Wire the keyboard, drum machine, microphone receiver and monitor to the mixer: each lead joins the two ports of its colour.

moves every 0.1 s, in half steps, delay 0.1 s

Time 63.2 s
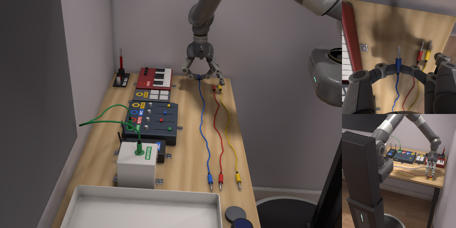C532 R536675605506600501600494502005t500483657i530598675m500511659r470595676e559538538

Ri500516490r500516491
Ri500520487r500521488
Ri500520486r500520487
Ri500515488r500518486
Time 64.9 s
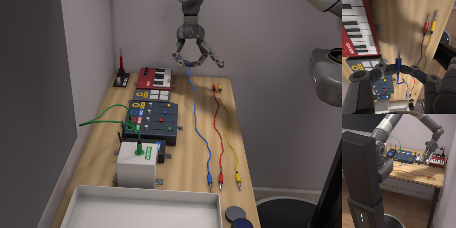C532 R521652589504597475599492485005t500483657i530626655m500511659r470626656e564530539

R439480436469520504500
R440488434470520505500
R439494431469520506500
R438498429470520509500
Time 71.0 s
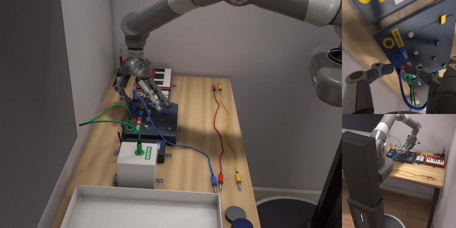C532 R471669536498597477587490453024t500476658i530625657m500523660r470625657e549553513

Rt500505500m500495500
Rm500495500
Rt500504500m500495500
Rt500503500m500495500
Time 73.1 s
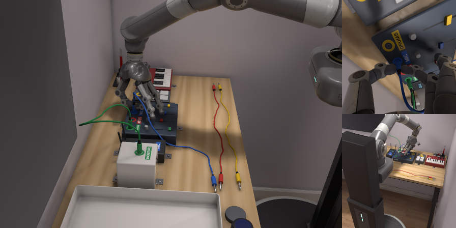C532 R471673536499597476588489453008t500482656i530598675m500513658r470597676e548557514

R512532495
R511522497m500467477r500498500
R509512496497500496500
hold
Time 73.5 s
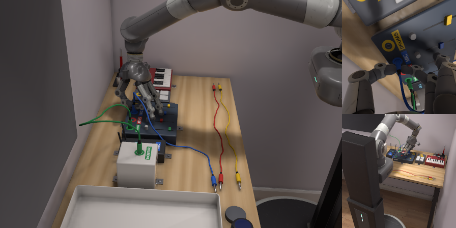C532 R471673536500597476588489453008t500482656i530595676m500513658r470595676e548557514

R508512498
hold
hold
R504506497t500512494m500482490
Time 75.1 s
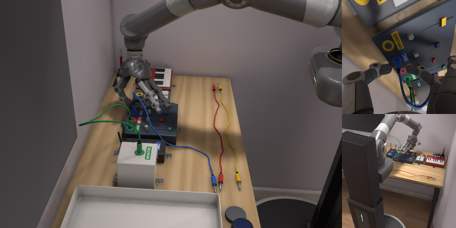C532 R473669538501597475587487453042t500466658i530624657m500532660r470623658e549554515

R527440539
R538438531501508498500i500504496
R550442513502516496500i500505496m500501500
R555460477505524496500
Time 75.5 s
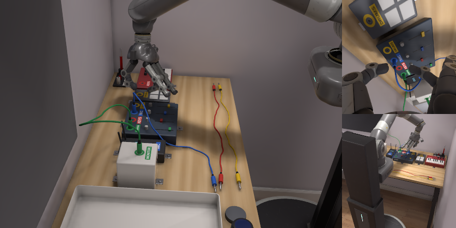C532 R481655545500597476584487448048t500463658i530622660m500534661r470625657e554540514

R556482450505532496500e533436447
R556494437503534495500
R556496437503534495500
R555498439504534493500
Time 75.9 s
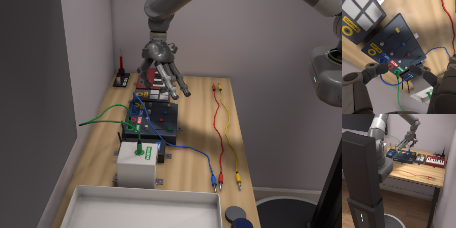C532 R493653533496598479567487427049t500463658i530625657m500535661r470625657e562527502

R554498436502534492500
R554496436501534494500
R556496437501534494500
R555496439501534494500
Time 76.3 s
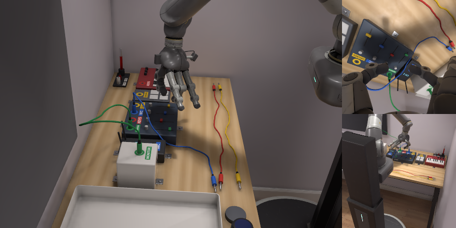C532 R506652518495598481545486412049t500463658i530625657m500535661r470625657e571518490

R554498438501534494500
R554498438501532494500
R555496439499532493500
R554496438499534493500
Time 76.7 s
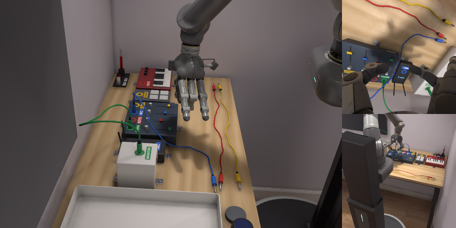C532 R518651505494598483519485403049t500463658i530625657m500535661r470625657e581512481

R554496438498534495500
R554496438498534495500
R555498439499534493500
R554500438498534495500
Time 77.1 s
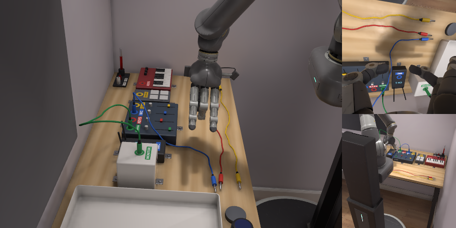C532 R532651489494599484488484402049t500463658i530625657m500535661r470625657e592507474

R551506439498532495500
R545520440498530495500
R537538443497528496500
R519554456497520496500
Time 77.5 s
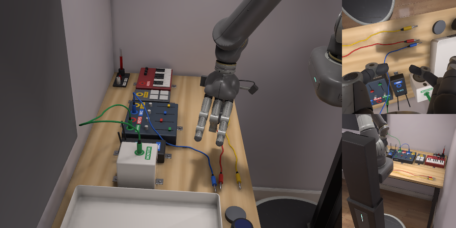C532 R540655477493599485467483407049t500463658i530625657m500535661r470625657e598506468

R502566471499510497500
R492570482498504499500
R488566489
R489552492
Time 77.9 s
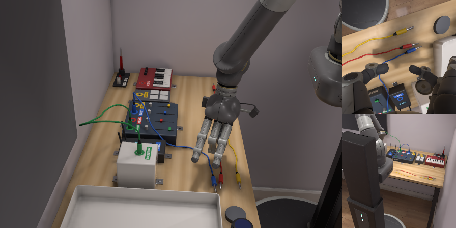C532 R539672472494599484462483409049t500463658i530625657m500535661r470625657e588516463

R491536495
R496520498
R498506499
hold
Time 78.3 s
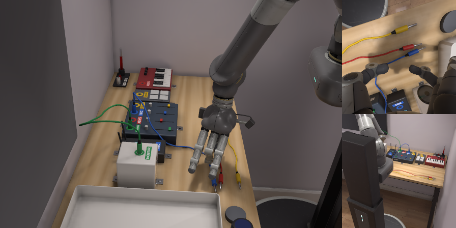C532 R538676471494599484462483409049t500463658i530625657m500535661r470625657e584520462

hold
hold
R496520495e490518488
R493538492
R493542492
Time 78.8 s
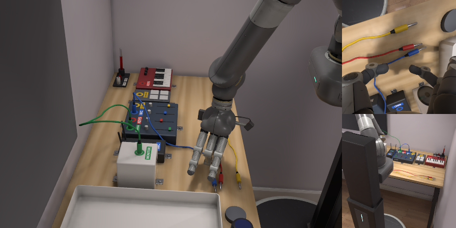C532 R538680470494599484462483409049t500463658i530625657m500535661r470625657e582524460

R496536495
R500526500
R500520500499498502500
R493510501499494502500
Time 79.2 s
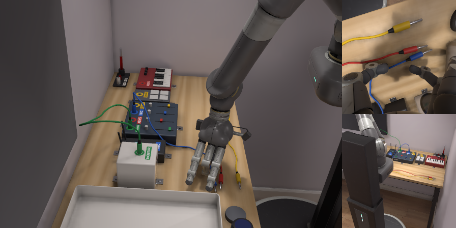C532 R537686470493598484463482409049t500463658i530625657m500535661r470625657e578529460

R487504502500488500500
R478500502500480500500
R472500501500474500500
R466500500500470500500
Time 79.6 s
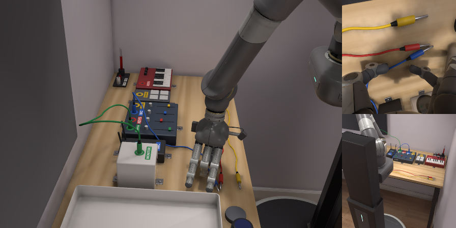C532 R533687470496598483476483404048t500463658i530625657m500535661r470625657e576531460

R463500501500466500500
R463502501500466500500
R463500501500466500500
R470494500500464500500
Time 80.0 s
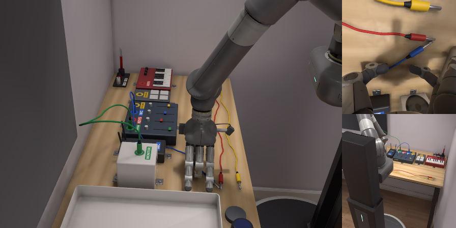C532 R525687470501599483503483401048t500463658i530625657m500535661r470625657e573536460

R479486500500464500500
R491480500502466501500
R500476500502466501500
R504474497502466501500
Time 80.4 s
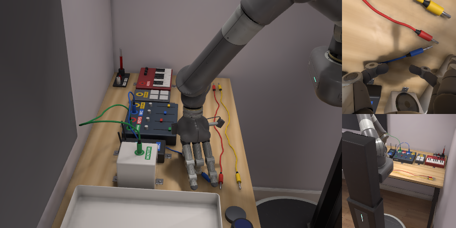C532 R522683470505599485530484406048t500463658i530625657m500535661r470625657e574535460

R504474497504466502500
R502482496504464502500
R502492492502464501500
R501496489502466501500e508506484
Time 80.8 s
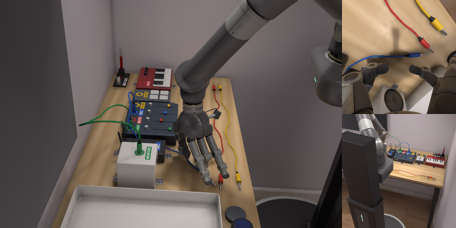C532 R523679469508599489558486419048t500463658i530625657m500535661r470625657e576533459

R501498489504466502500e509506482
R500498487504466502500e508504489
R499500488502466501500e507504490
R501500489501464503500
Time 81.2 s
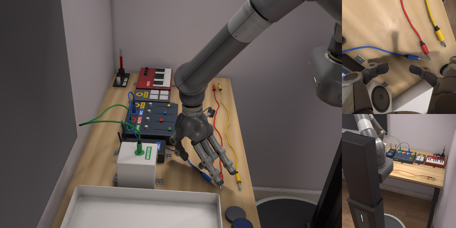C532 R523678466509599493575488435048t500463658i530625657m500535661r470625657e578534456

R502498488501464503500
R502498488501466503500
R501498489503466504500
R501498489503466504500
